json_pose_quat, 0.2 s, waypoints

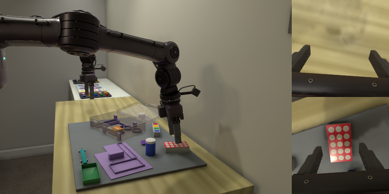R 646 -339 66, 14 -5 -99, -32 -95 0, 68. L 498 299 95, 0 0 -100, 0 -100 0, 110. Base. Camera 218 -971 375, 43 87 -22, 90 -44 1
{"right": {"position": [0.646, -0.339, 0.066], "rotation": [0.014, 0.984, -0.161, 0.074], "gripper": 0.068}, "left": {"position": [0.498, 0.299, 0.095], "rotation": [0.001, 1.000, 0.000, 0.000], "gripper": 0.110}, "base": [0.000, 0.000, 0.000]}

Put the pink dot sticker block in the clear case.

{"right": {"position": [0.650, -0.339, 0.045], "rotation": [0.014, 0.984, -0.162, 0.074]}, "left": {"position": [0.499, 0.299, 0.094], "rotation": [0.001, 1.000, 0.000, -0.001]}}
